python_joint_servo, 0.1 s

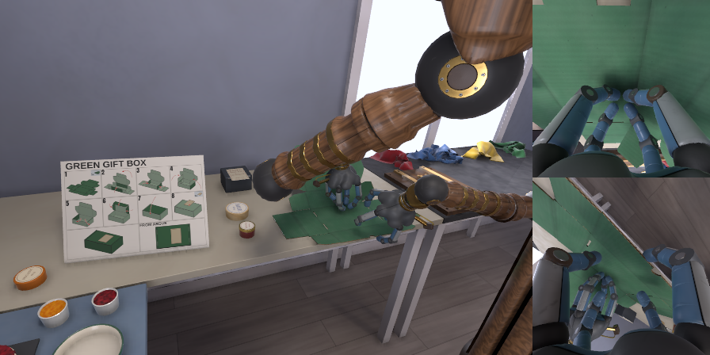R joints 66 31 -136 130 -18 -98 -16, 450 -22 54, 64 -2 -77, 3 100 0, 100, tips 0 -60 179, 64 0 180, 0 60 179, -60 0 179. L joints 35 49 -91 96 57 -80 -77, 616 -13 23, 0 -25 -97, 73 66 -17, 20, tips 0 18 177, 18 2 178, 0 -21 179, -21 0 179. Torso joints 396. Base. Camera -239 662 632, 84 -32 -44, -34 -94 4
right.servo_j([1.151, 0.538, -2.379, 2.277, -0.322, -1.708, -0.278])
right.gripper.move(0.100)
right.move_thumb(0.000, -0.060, 0.179)
right.move_index(0.064, 0.000, 0.180)
right.move_middle(0.000, 0.060, 0.179)
right.move_ring(-0.060, 0.000, 0.179)
left.servo_j([0.611, 0.862, -1.589, 1.676, 0.988, -1.402, -1.348])
left.gripper.move(0.020)
left.move_thumb(0.000, 0.018, 0.177)
left.move_index(0.018, 0.002, 0.178)
left.move_middle(0.000, -0.021, 0.179)
left.move_ring(-0.021, 0.000, 0.179)
torso.move(0.396)
base.move(0.000, 0.000, 0.000)

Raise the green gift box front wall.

right.servo_j([1.144, 0.516, -2.327, 2.313, -0.333, -1.743, -0.332])
right.move_index(0.060, 0.000, 0.179)
left.servo_j([0.611, 0.849, -1.597, 1.651, 0.987, -1.383, -1.367])
left.gripper.move(0.040)
left.move_thumb(0.000, 0.039, 0.186)
left.move_index(0.036, 0.004, 0.185)
left.move_middle(0.000, -0.021, 0.180)
left.move_ring(-0.021, 0.000, 0.178)
